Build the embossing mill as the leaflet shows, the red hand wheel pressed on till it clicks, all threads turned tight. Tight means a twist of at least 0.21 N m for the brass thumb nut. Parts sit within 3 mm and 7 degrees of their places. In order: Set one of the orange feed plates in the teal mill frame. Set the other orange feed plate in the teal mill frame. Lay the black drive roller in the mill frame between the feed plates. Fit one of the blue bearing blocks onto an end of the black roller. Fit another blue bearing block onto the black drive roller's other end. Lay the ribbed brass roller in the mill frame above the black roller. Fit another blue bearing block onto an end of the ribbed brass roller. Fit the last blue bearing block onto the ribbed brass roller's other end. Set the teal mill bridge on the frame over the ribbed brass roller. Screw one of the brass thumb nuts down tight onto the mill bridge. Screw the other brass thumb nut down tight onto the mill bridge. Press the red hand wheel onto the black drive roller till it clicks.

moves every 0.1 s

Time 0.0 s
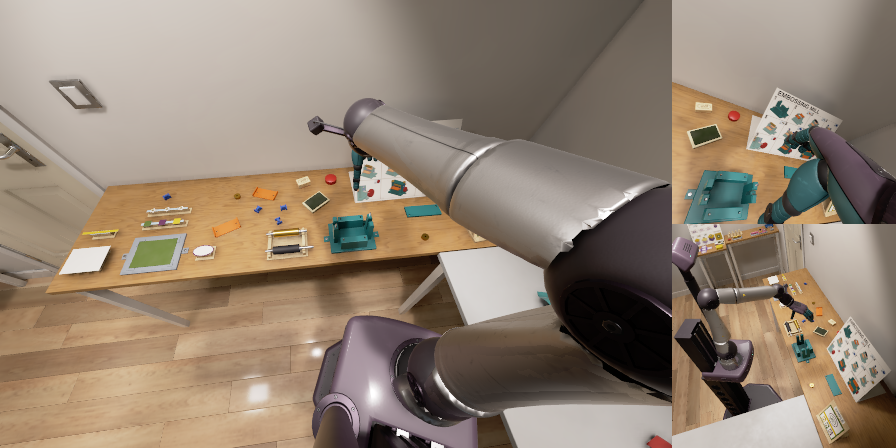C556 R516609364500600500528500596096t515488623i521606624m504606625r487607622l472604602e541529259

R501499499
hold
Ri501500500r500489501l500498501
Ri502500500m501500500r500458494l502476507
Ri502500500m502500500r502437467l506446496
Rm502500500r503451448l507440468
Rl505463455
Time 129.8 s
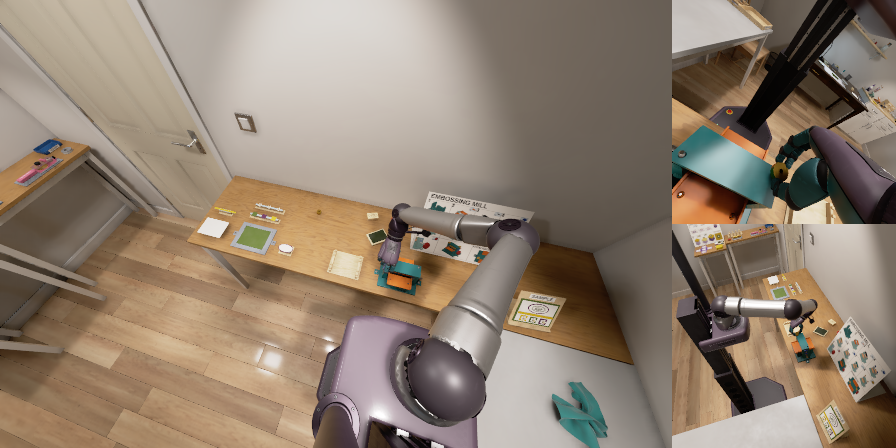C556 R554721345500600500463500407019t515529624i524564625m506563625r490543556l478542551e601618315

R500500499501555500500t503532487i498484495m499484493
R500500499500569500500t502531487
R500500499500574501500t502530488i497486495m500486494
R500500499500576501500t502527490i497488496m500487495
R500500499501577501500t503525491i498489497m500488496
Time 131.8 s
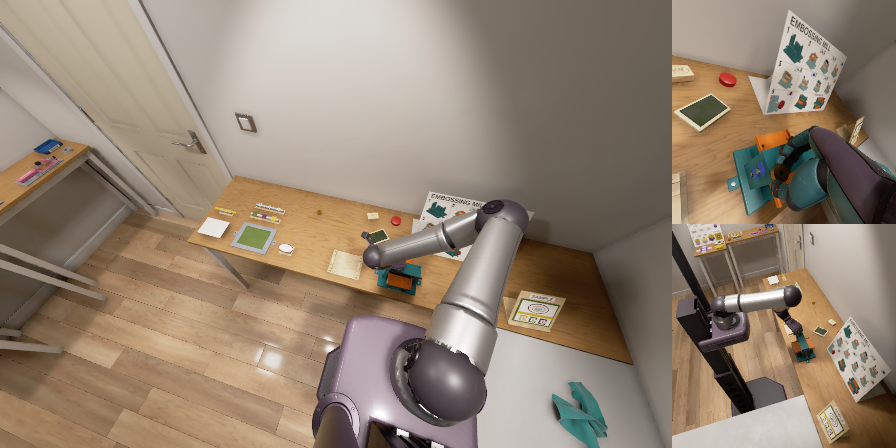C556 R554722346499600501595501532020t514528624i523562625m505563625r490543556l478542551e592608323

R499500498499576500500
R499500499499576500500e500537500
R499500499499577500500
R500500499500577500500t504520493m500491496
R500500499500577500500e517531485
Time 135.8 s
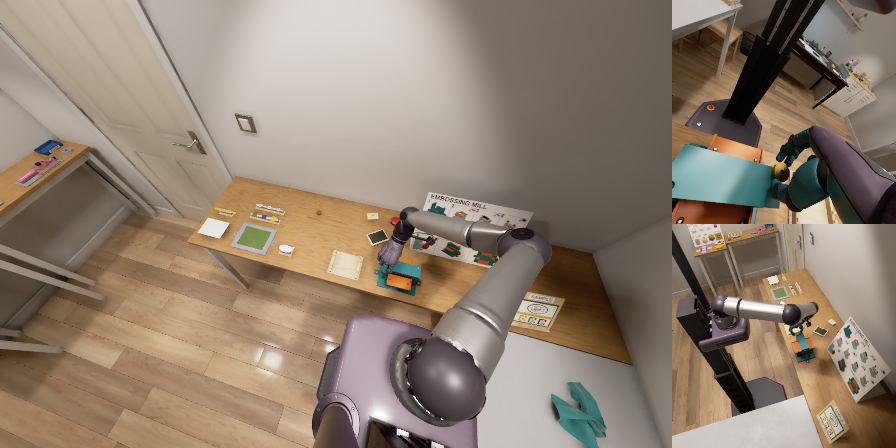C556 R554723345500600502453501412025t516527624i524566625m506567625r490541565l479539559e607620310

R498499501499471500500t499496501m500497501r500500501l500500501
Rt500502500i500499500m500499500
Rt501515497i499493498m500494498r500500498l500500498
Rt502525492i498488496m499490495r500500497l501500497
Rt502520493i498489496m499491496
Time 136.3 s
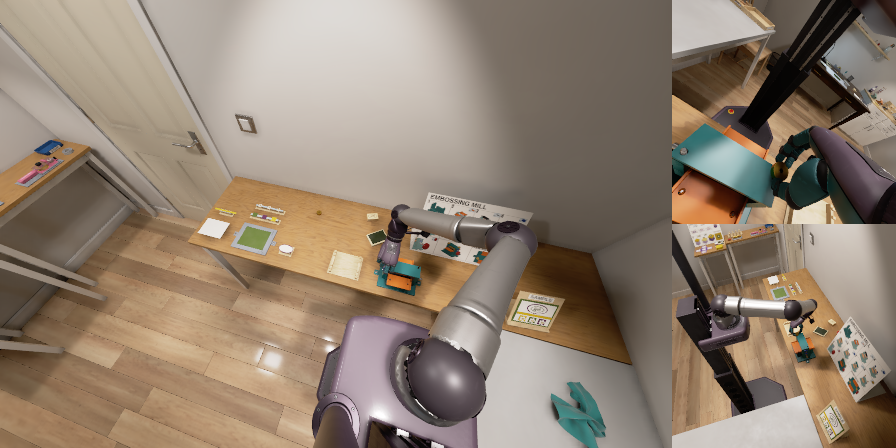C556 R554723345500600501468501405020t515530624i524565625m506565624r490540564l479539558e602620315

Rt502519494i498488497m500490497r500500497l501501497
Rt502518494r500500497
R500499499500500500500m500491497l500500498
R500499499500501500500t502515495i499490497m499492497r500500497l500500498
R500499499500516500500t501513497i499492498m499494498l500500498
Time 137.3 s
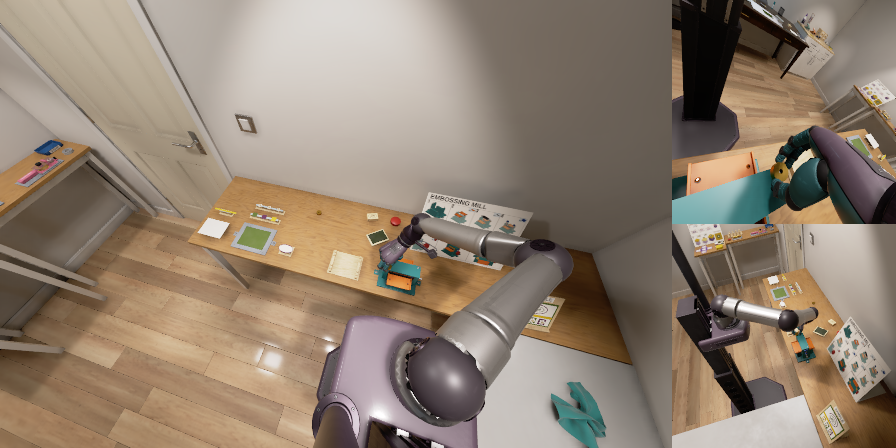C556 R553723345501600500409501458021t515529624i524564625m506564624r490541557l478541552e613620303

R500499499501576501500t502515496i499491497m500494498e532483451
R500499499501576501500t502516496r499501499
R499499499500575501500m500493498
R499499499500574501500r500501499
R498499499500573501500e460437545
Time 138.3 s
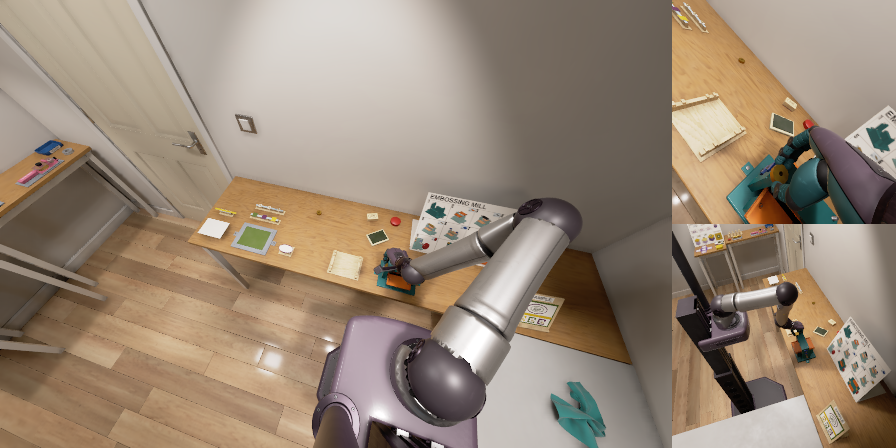C556 R553723346497600500505500600021t514526625i524562625m506563625r490543556l478542551e601594312

R501500498499575497500t504509498i500499499r500500501
R500500498499575498500t503507499i499499500m501500500r500500502l501499501e474534527
R499500498499575498500i499499500r500499503l501499502
R498500498499575499500t503508498e485540516
R498500498499576499500
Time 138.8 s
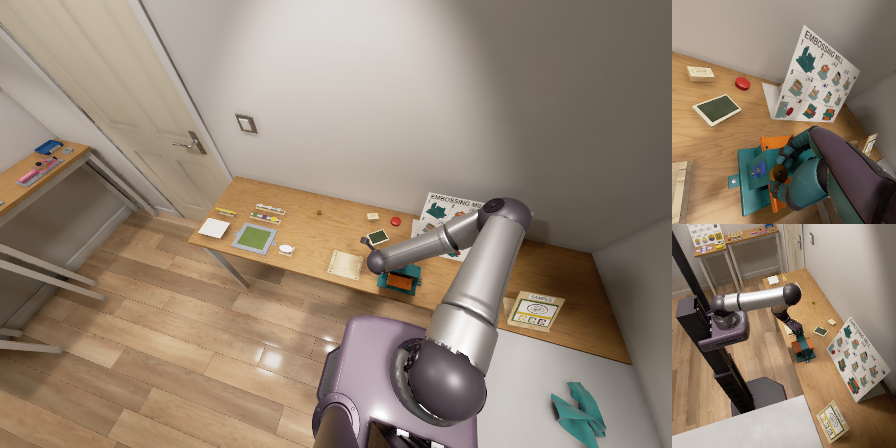C556 R554723345499600501588500547022t515526625i523563626m507564625r490542559l479541553e592606322

R498500498499576500500t502507499m499500500l500500501
R498500499499576500500t502507499r500500501
R498500499499576501500t502510498i500498499m500499499e504536497
R498500499499576501500t502509498r500500499
R498500500499576501500t502507498
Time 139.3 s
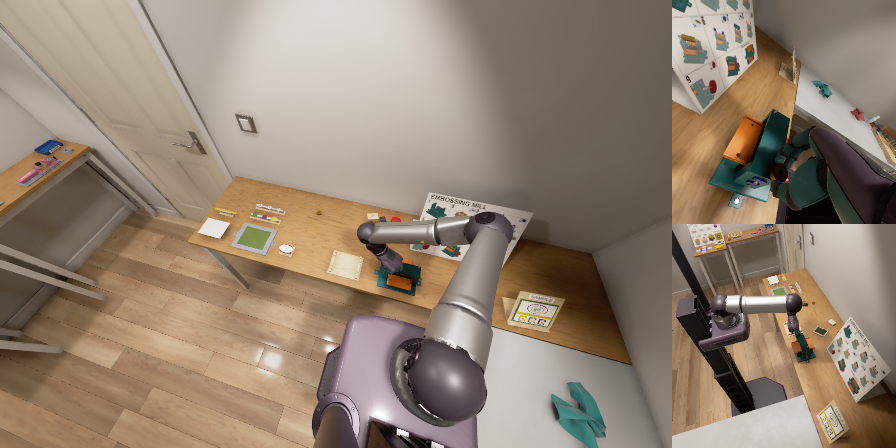C556 R554723345500600501586500448022t515527625i524563626m507564625r490542559l478541554e592621323

R499500500499576501500t502508498i499496499m500498500l500500499
R499500500500576501500t502510498m500497500e522527480
R499499500500562501500t501505499i500498499m500498499
R500499500500541501500t500499500i501500500m500500499l500500501
R499500500500521501500t500497500i500503500m500503500
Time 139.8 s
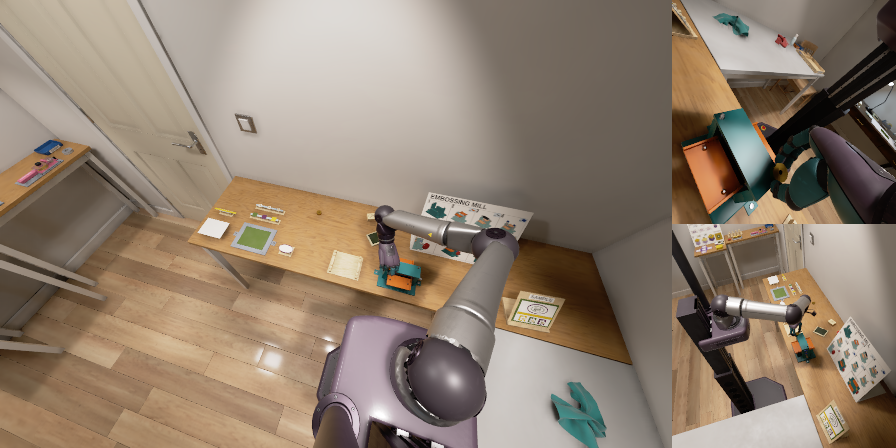C556 R553722345500600500519500402024t515526624i524564626m507565625r490542558l478541553e598630317

Rt500496500i500505500m500505500
R499500500501490500500t501495500i499508500m500506500r500500502l500500502
R499500500501466500500t500497500i500505500m500504500r500500503
R499499500500444500500t500499500r500500504e481485517
R499499500500431500500r500500503l500500502
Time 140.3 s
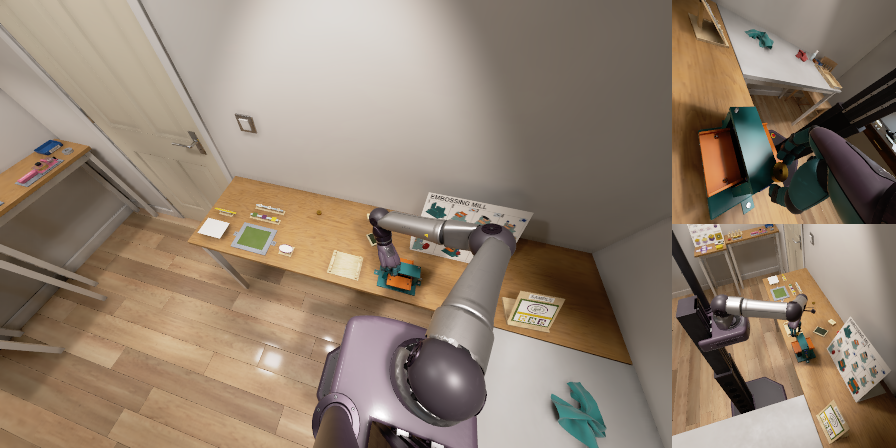C556 R553723345500600501549501413035t515522624i524571626m507571625r490542562l478541556e596628319

R499499499500426500500
R500499499500424500500r500500502
R500499498500424499500l500500501
R500499498500425499500r500499503l501498503e493469505
R500499498500425499500
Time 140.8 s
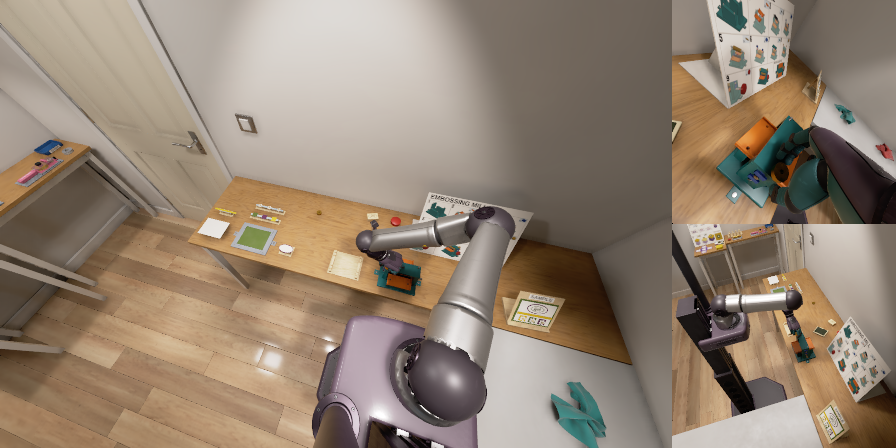C556 R554723345499600501599501488035t515522624i524571626m507571625r490541565l478540558e591616324

R500499498500425500500
R500499498500425500500e507463492
R500499497500425500500
R500499497500424500500e517464482
R500499497500424500500
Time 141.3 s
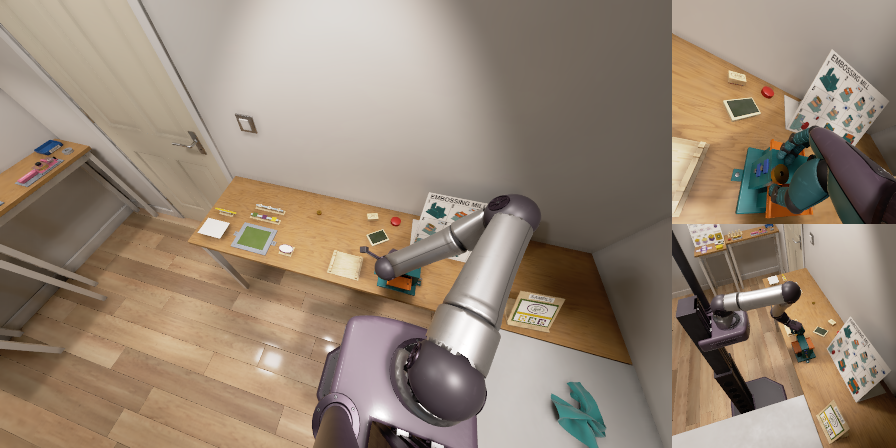C556 R553723346500600500553500585035t515522624i524571626m507571625r490541566l479539560e593602321

R500499497500424500500e526470472
R500500497500425500500
R501500497500425500500
R501500497500424501500
R503500496500425500500
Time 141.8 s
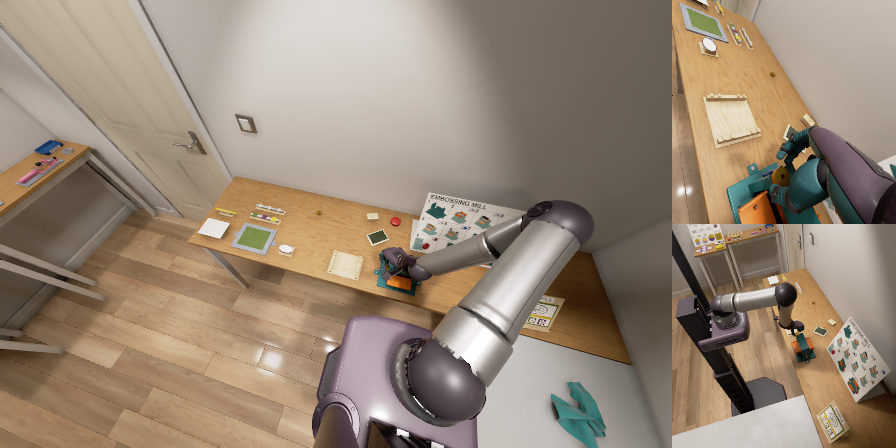C556 R551723345499600500454500589035t515522625i524571626m507571625r490541566l479539560e604593309

R506501497500428499500e565550430
R510500499501430499500e553564439
R509499501501429500500e534568459
R506498502500427501500
R502498502500426502500
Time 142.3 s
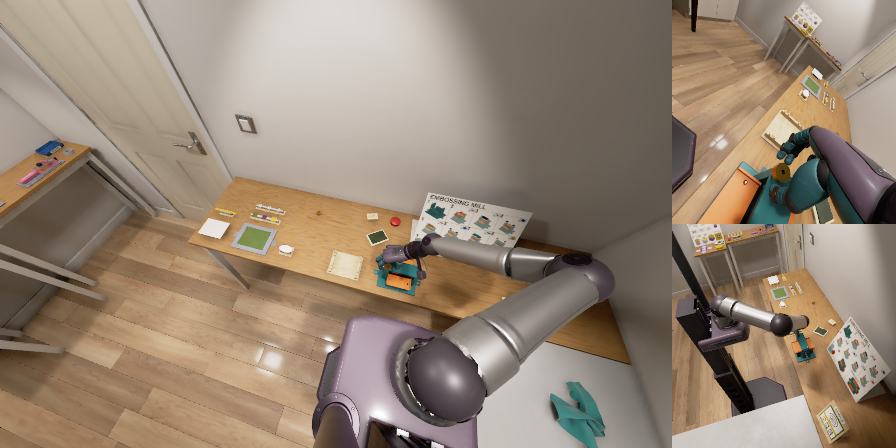C556 R553724345502600500400502509035t515522625i524571626m507571625r490541566l479539560e621613291

R501498503499425501500
R500498502499425501500
R499498502499425501500t500504500i500498500m500499500e460512552
R498498501499425501500t501514497i499493499m499494499r500500498l500501498
R498498502498435500500t500505500i500495500m500496500r500499500l500501500
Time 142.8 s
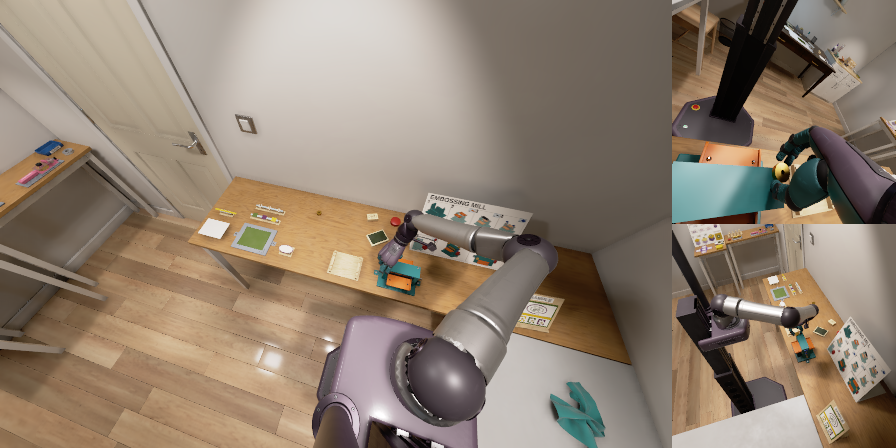C556 R554724345500600502441501419024t516528624i523567625m506568625r490541565l479539559e610622307

R498498502499454500500t500500501i500495500m500496500
R498498501499475500500t499501500i500499500m500499500r500500501l500500501
Rt501516495i499493498m500493498r500501498l500500498
Rt502528489i498488496m499489495r500500497
Rt502524491i498489496r500500497l501500497
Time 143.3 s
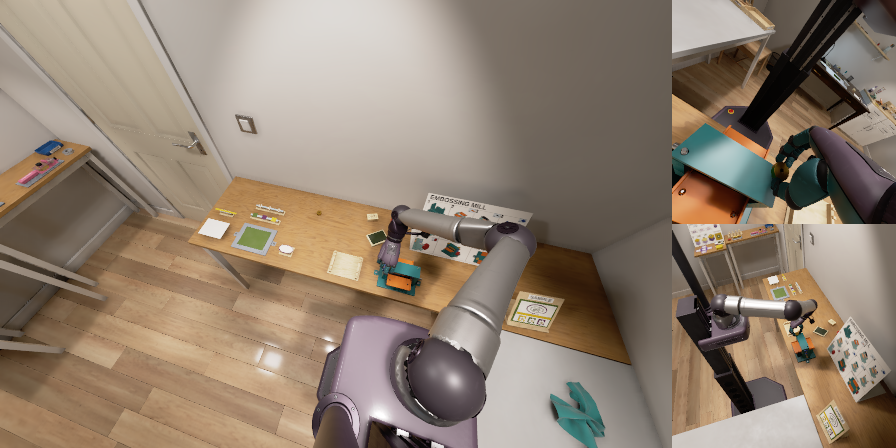C556 R554724345500600501468500405020t516530623i524565625m506565624r490540564l478540558e602621315

Rt502521493i498488496m500489496r500500497
Rt501517495i499490497m500491497r500500497l501501498
Rt501517495i499491498m500492498r500500497l501500498
Rt501515496i499492498m500493498r500500497l500500498
R499499499500502500500t501513496i499493498m500494498l500500498
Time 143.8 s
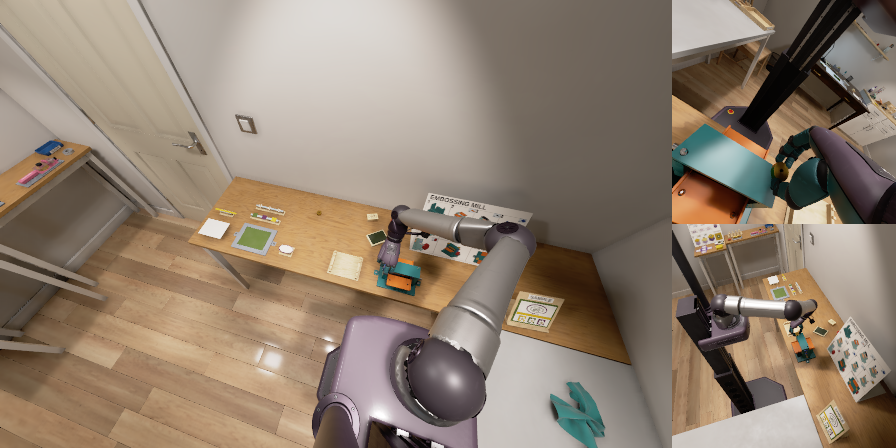C556 R554724345500600500468500405020t516529624i524564625m506565625r491540559l479540554e601621315

R499499499500520500500t500512497i499494498m500495498r499501497l500500498e513505488
R500499499500543500500t500511497i499495498m500496498l500501498
R500499499500562500500t500510498i499495499
R500499499500572500500t500511497m500496499r500501499l500501499e544501448
R500499499500575500500t500512497i499494499l500501499
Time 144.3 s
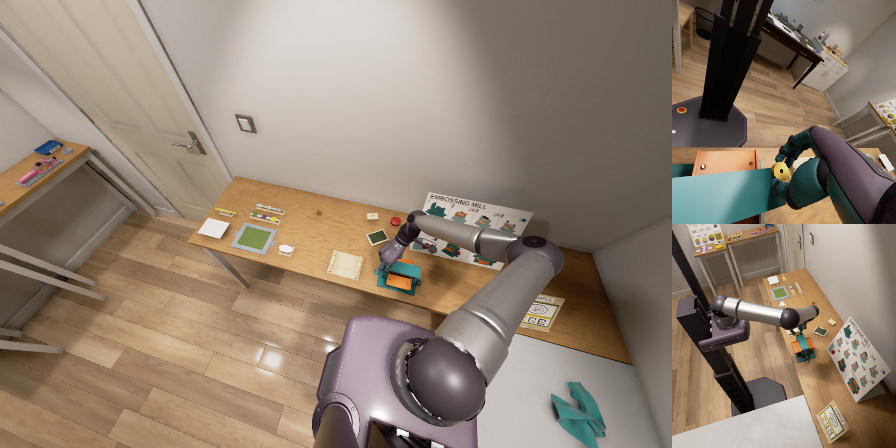C556 R553723345501600500417501444021t515529624i524565625m506565625r490541557l478541552e611621305

R500499499500576501500r500502499
R500499499501576501500t501511497i499495498
R499499499501576501500
R499499499501574501500t501512497m500495498
R498499499501572501500t502514496i499493499m500494498
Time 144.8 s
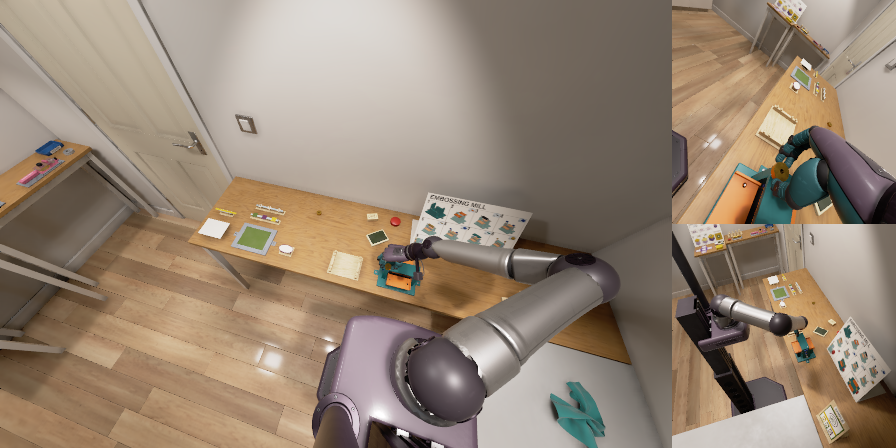C556 R553724345501600499405501532021t515529624i524564625m506565625r490543556l478542551e621612290

R497498499501571501500t502517495i499492498m500493497e455436551
R498498500501573501500
R500498501501575500500t503517495i499496498m499494498
R502498501501576498500t504516495i499499499
R503499501500575497500e452505547
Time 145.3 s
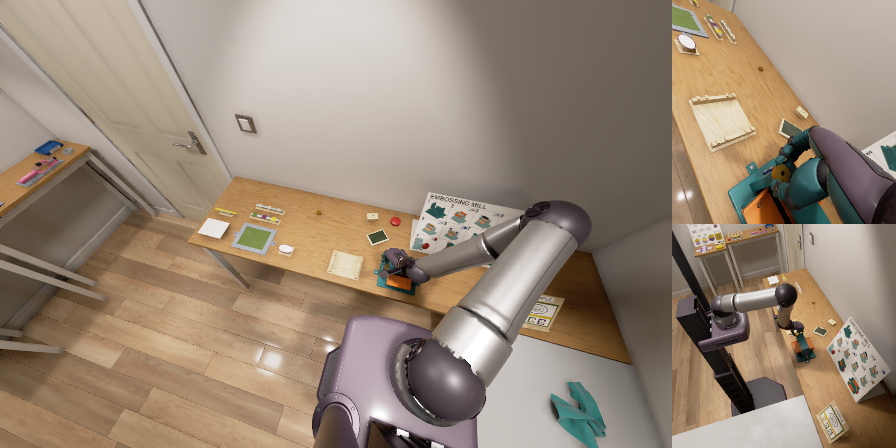C556 R552723345497600500487500599020t516528624i523562624m506564625r490543556l478542551e604594310

R503499500499575497500
R502499499499575497500t502517495i499496500e468526532
R501499499499575498500t501518494i499496499m500494497
R501499498499576498500t500518495e481535520
R500499498499576499500t499516495m500495498
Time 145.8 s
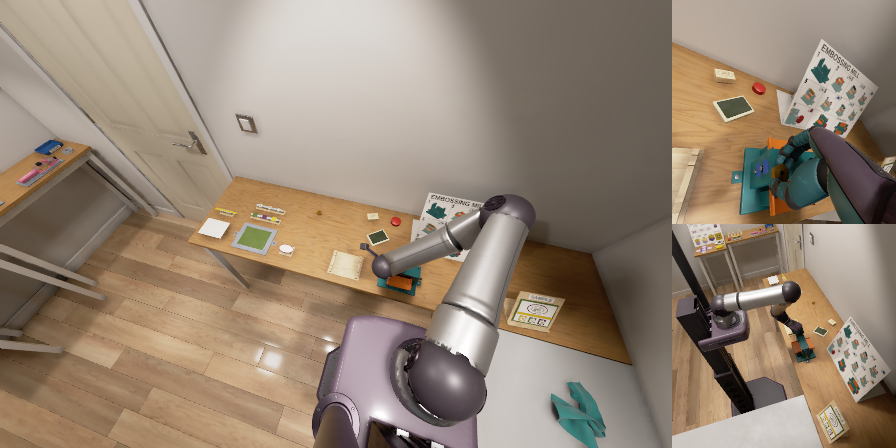C556 R554723345499600501578500563020t517528624i523562624m506564624r490543556l478542551e592603322

R500499498499576499500
R499499498499576500500e495538507
R499499498499576500500
R499499498499576501500
R499499498499576501500e509534493
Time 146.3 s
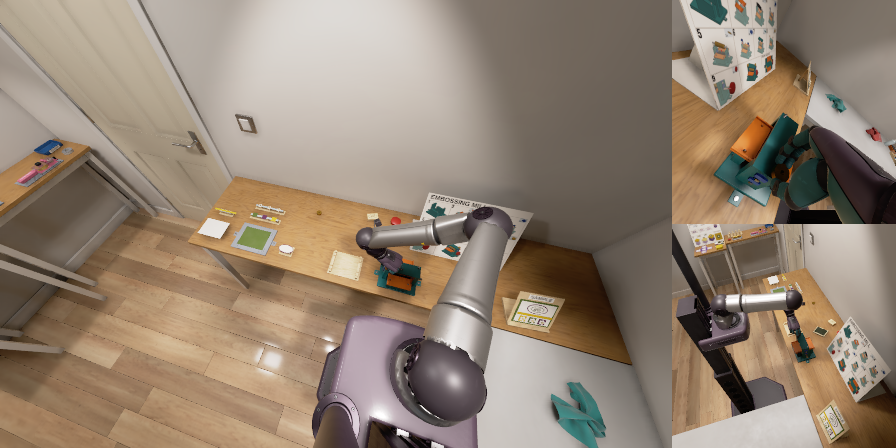C556 R554723345500600501594500465020t517529624i523563624m506565625r490543556l478542551e590617324

R499499498499576501500t499517495m500493497
R499499498499576501500
R499499498499575501500t499516495
R499498498500560501500t500507498i500498499m500497499
R498499499500538501500t500499500i500501500m500501500
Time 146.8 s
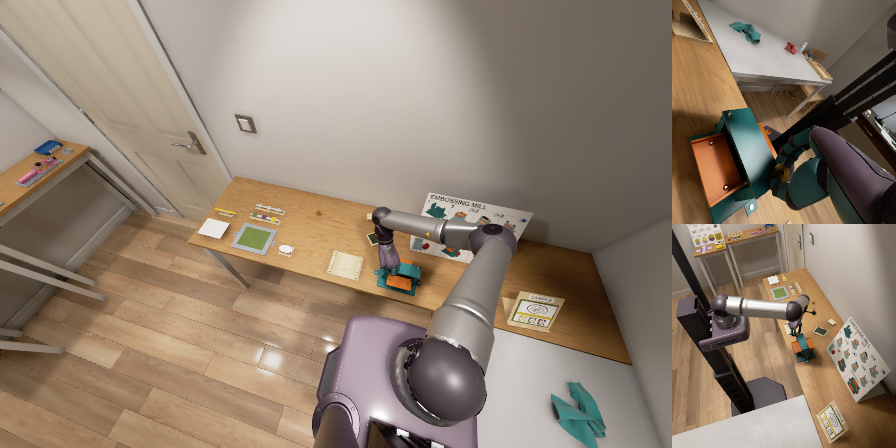C556 R554723345501600500530500405020t516528624i523563624m506565625r490543556l478542551e597628318

R498498499500519501500t500498500i500503500m500503500
R498499500t500496500i500505500m500505500
R499500500501488501500i500504500e496501503
R499500500501463501500
R499500499500442501500t500498500i500502501m500501500r500498503l500500502
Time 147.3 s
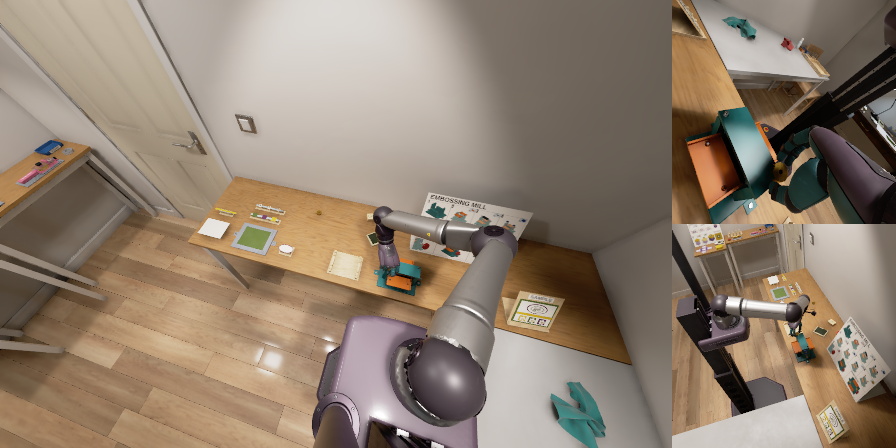C556 R553723345500600501534501406031t516524624i523568625m506570625r490543556l478542551e597628318

R499499500500430500500t499499500i500502501m500501500r500498506l501498505
R500499500500426499500t499499500i500502500r500500505l500499503e479475517
R500499499500425499500r500500503l501498505
R500499499500424499500i500501500m501501500r500500502
R500499498500424500500r500500502e494467504
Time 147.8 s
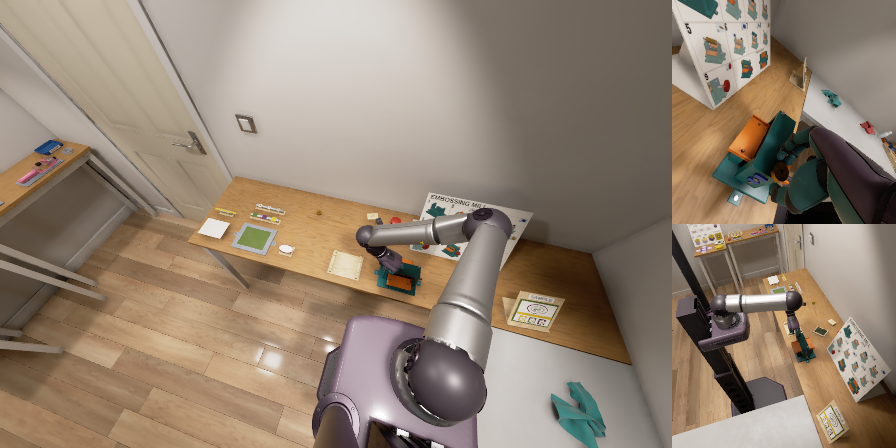C556 R554723345500600500595501469033t515523624i523571625m506571625r490541562l479539558e590618324

R500499498500424500500r500500502l500500502
R500499498500425500500r500500502e502466496
R500499498500425500500
R500499497500425500500r500499501e512465487
R500499497500425500500r500499501
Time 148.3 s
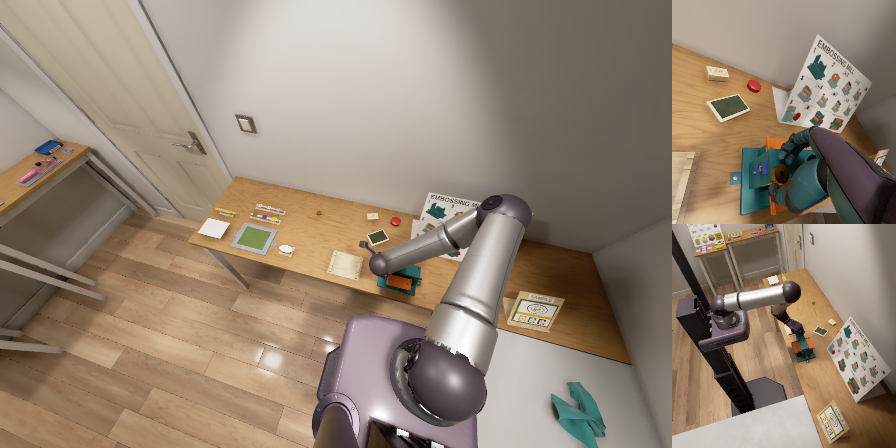C556 R554723346500600500575500566034t515523624i523571625m507572625r490541565l478539559e591604323

R500499497500425500500e522468477
R500499497501425500500
R500499497500424501500
R501499497500424501500e542488458
R502500496500424500500
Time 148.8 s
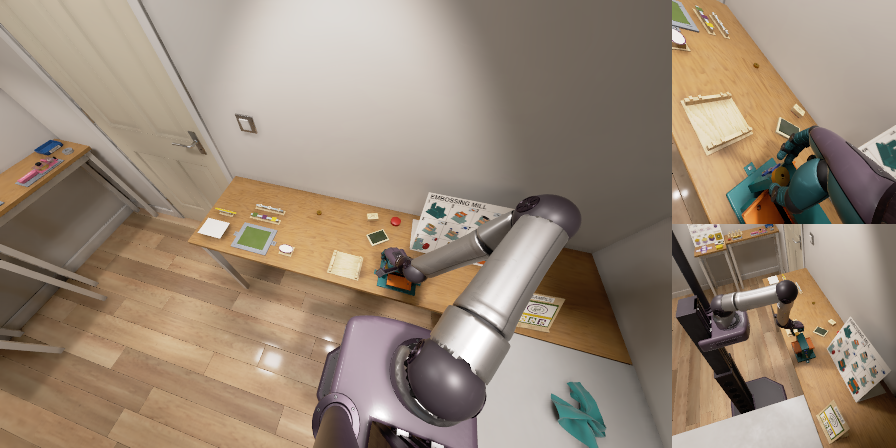C556 R552723346499600500481500598034t515523624i523571625m507572625r490540566l479539560e600593313

R504500496500426500500
R507501497500430499500e564553431
R510500499501432499500e554568436
R509499502501431500500
R505498503501428501500
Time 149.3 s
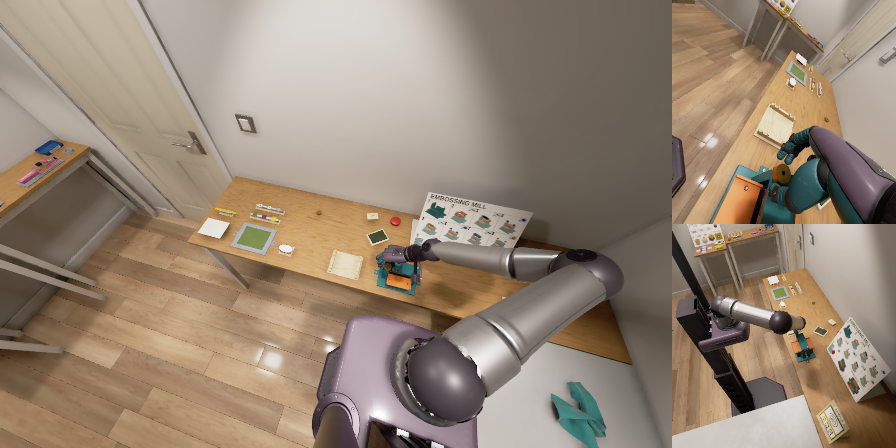C556 R553723345502600500404502529034t515522624i523571625m507572625r490540566l479539560e621609291

R503498503500426501500
R501498502499425501500
R500498501499425501500
R499498501498425501500t500502500i500499500m500499500
R498498501498425501500t501513498i500494499m499494499r500500499l500500499e454505554
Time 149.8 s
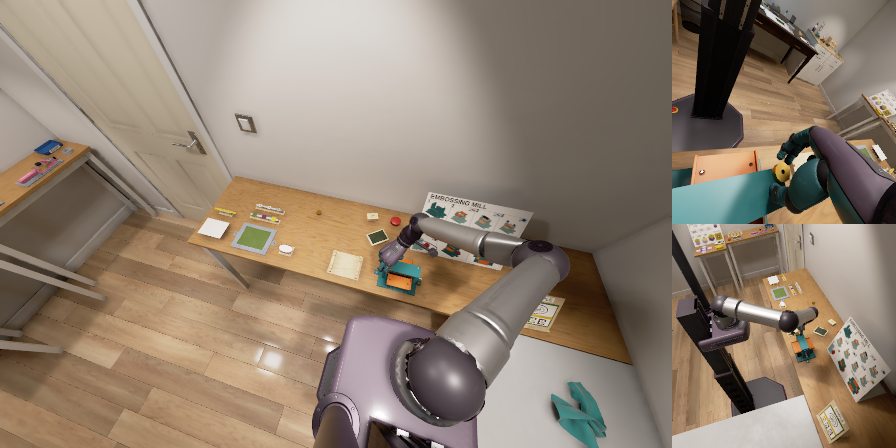C556 R554723345501600502419502441034t515523624i523571625m507571625r490540566l479539560e613621303

R498498502498435500500t500504500i500496500m500496500r500500501l501500500
R498498502499455500500t499503500i500496500m500496500r500500501
R498498501499475500500t499496501i500497501m500497501
Rt500504499i500499500m500499500
Rt501518495i499493498m500494498r500500497l500500498
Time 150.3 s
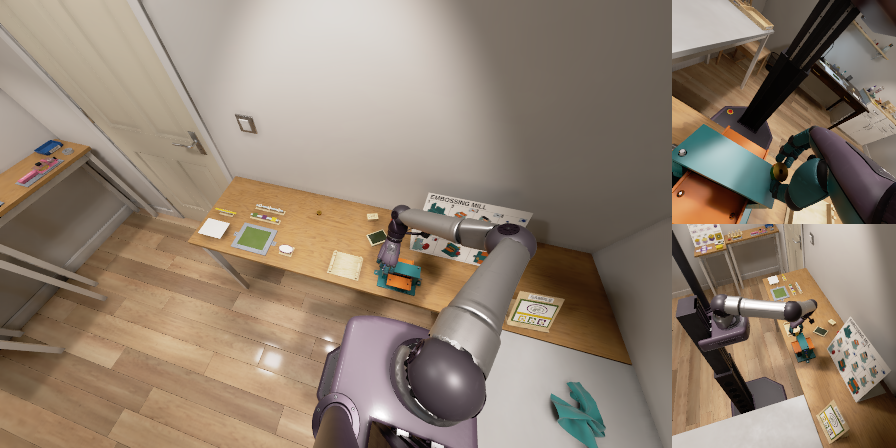C556 R554723345500600500468500405025t516526624i524566626m506566625r490540566l479539560e602622315

Rt502528490i498488496m499489495
Rt502525491i498488496r500500497l500500497
Ri498486496m499487495r500500497
Rt501523492r500500497l501500498
Rt501522493i499487496m500489496r500500497l501501498
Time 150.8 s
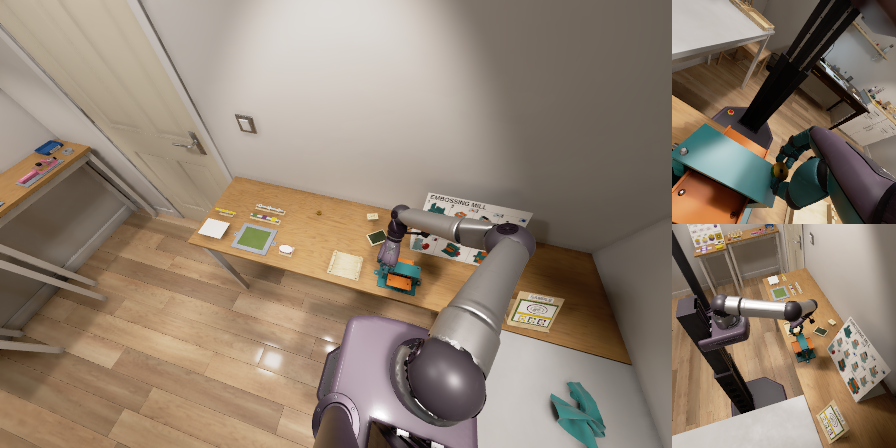C556 R554724345500600500468500405020t516530624i523565625m505564625r490540561l479539556e602622315

R499499499500502500500t500520493i499489496m501491496r500500497l500501498
R500499499501520500500t500518494i499490497m501492497l500500498
R500499499501543500500t499516495i498492497m500493497r500501497l500500498e528505472
R500499498500562500500t499515496l500501498
R500499498500572500500t501514496i498493498m500493498
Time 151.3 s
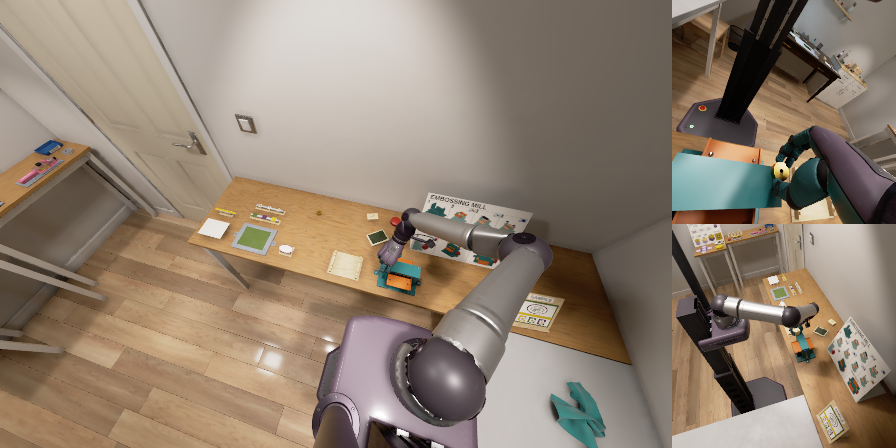C556 R553724345501600500430501428021t514529624i523564625m506565625r491541557l479541552e608622309

R500499499500575501500i499493498r499501499l500501499e541497446
R500499499500576501500t503516495l500501499
R500499499500576501500
R500499499501575501500r500502499
R499499499501573501500
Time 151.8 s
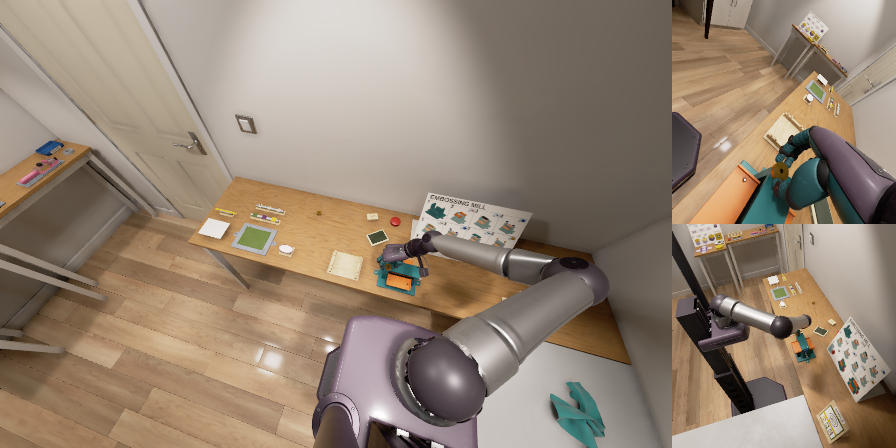C556 R553724345501600499401501513020t514529624i524564625m507565625r490542556l478542551e621617290

R498499499501570501500t503516495i499492498m499492497
R497499499501569501500
R498498500501571501500e438442567
R499498501501574500500t505518495i498495499
R501498501501576498500e441486556
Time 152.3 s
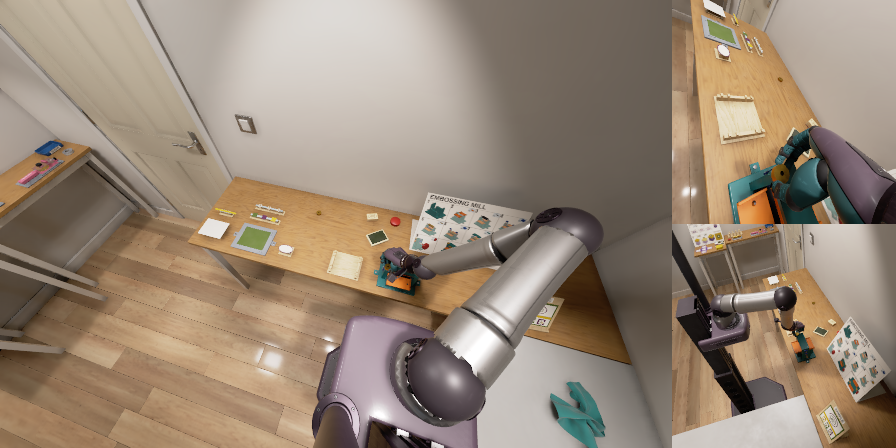C556 R552724345497600499464500593021t513527624i523562625m506564624r490543556l478542551e607595306

R502499500500576497500
R502499499499575497500t506519495i500497499m500495498
R501499498499575497500t505517496e465523533
R500499498499575498500t504516496i500497499m500496499
R499499499499575498500t502515496m500497499
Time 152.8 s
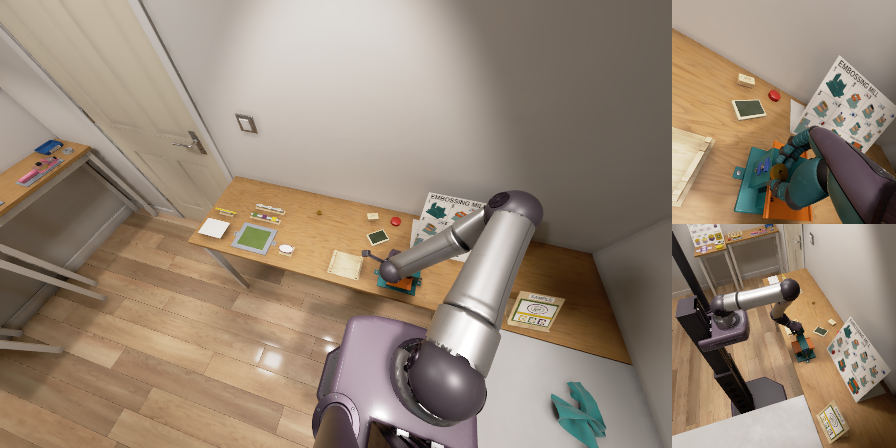C556 R554723345498600501562500578021t516528624i524563625m506564625r490543556l478542551e592599321

R499499499499575499500t502514497e483535516
R499499499499576499500t502513497i499497499
R499499499499576500500t502512497m501497499e498537505
R499499499499576500500i499498499m501498499
R499500499499576500500t502511497
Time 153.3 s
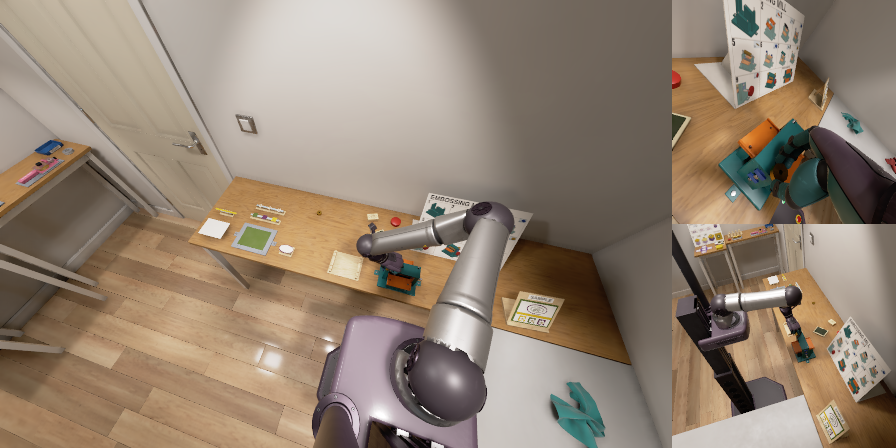C556 R554724345500600501599500487022t515528625i523564625m506565625r490543556l478542551e589613325

R499500500499576500500
R499499500500576501500t503512497e514532490
R499499500500576501500t503514496i500496499m499495498
R500499500500576501500t503515496i499495499
R500499500500563501500t501507498i500497499m500497499
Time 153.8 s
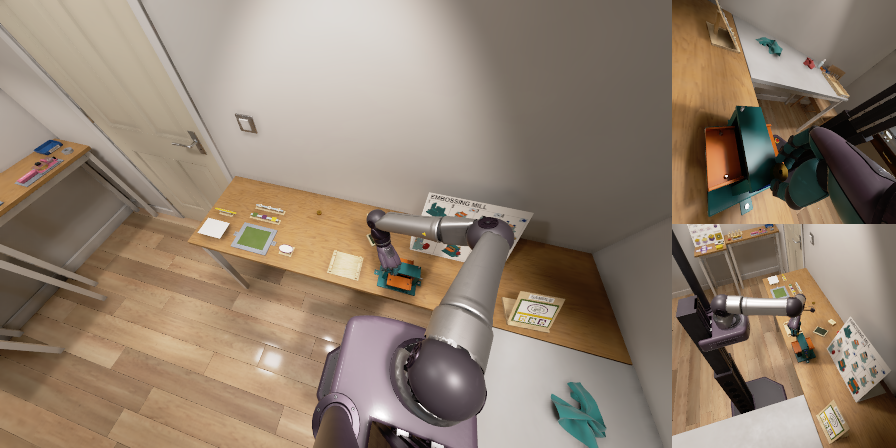C556 R554723345501600500540500408021t516528624i523564625m506564625r490543556l478542551e594624321

R500499500500541501500t500499500i499500500m501501500
R500499500500521501500t500497500i500503500m501503500
R499500500500509501500t500496500i500505500m500505500
R499500501501490501500t500496500i500506500m500506500r500498502l500499502
R499500500501466501500t500497500r500499504l501498503
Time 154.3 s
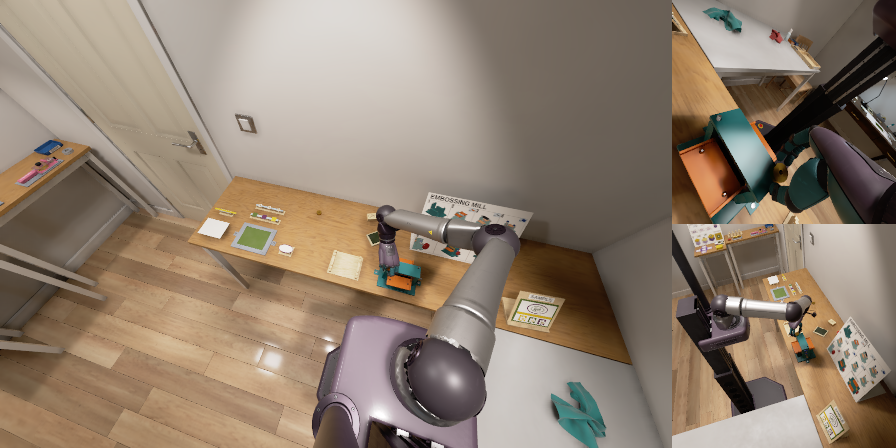C556 R553723345500600500520500402032t515523624i523569625m507570625r490542557l478541552e598627318

R499500500501444500500r500497504l501498506e479486517
R499500499500431500500r500499505l500499504
R499500499500426500500r500500504
R499499499500424500500r500500504l500500502
R500499499500424499500r500500502e486472509
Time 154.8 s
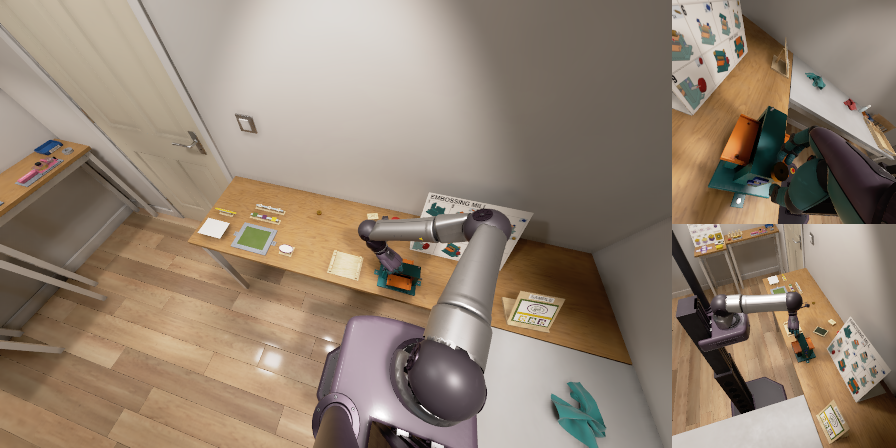C556 R554723345499600501586501449034t515522624i523571625m507571625r490541564l478540557e590619324

R500499499500425499500r500500502
R500499498500425499500r500500502l500500501
R500499498500425500500e500466497
R500499498500425500500
R500499497500425500500e511466488
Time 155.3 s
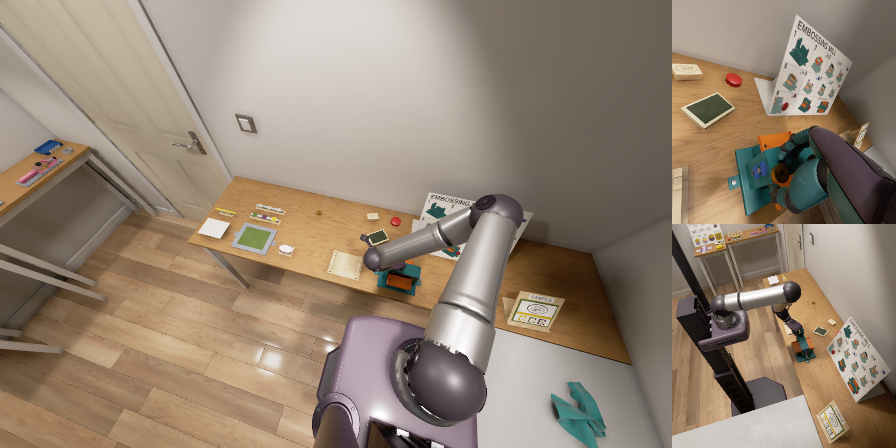C556 R554724346500600500583500556034t515522624i523571625m507571625r490540566l478540559e588606324

R500499498500425500500l501499501
R499499497500424500500e522470478
R500499497500424500500
R500499496500424501500
R501499497500424501500
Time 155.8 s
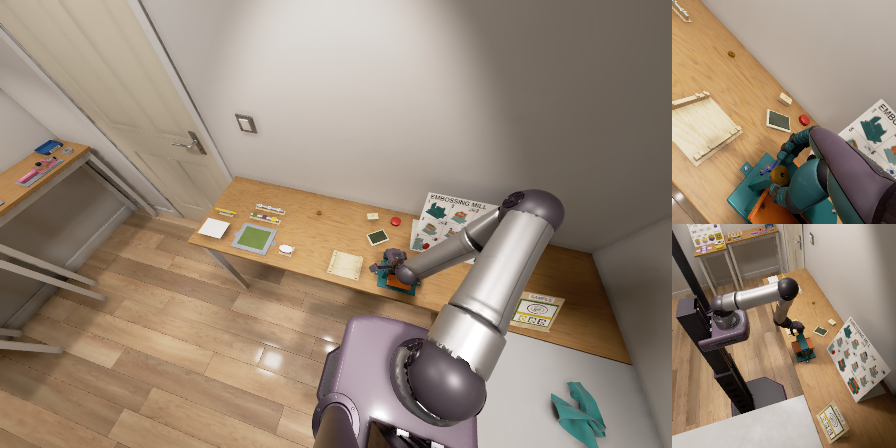C556 R553723346500600500504500600034t515522624i523571625m507571625r490540566l479539560e596594317

R502500496500424501500e556503448
R503501496500427500500e568530434
R507501497500431499500
R509500499501434499500e558566433
R509499502501433500500e536566456
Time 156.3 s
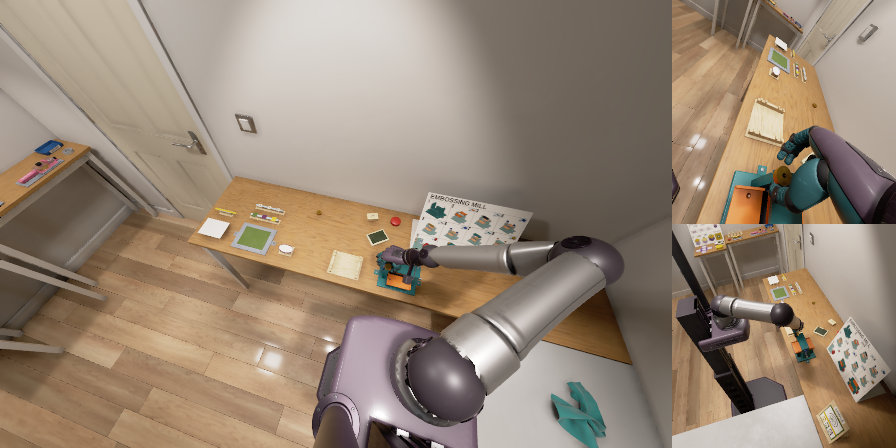C556 R552724344501600499413502550034t515522624i523571625m507571625r490540566l479539560e617603295

R506498502501430501500
R503497503500427502500
R501498502499425502500
R500498502499425501500
R499498501499425501500t500502500i501499501m500498501e461513552
